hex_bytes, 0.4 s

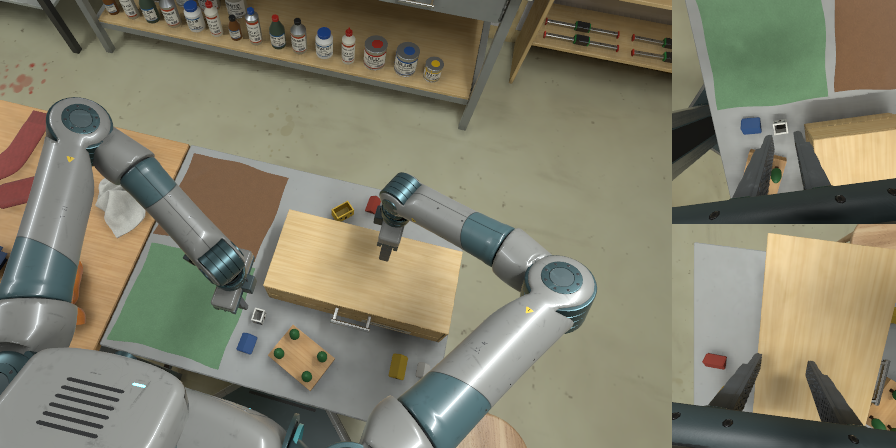R 132 1103 431, 0 100 -1, -29 -1 -96, 67. L -214 1102 293, 0 100 0, 25 0 97, 31. Base. Camera 1265, 0 92 40, 100 0 0

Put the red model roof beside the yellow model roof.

6393FB80B7FE81C83279B800800800800800800C2D800800800
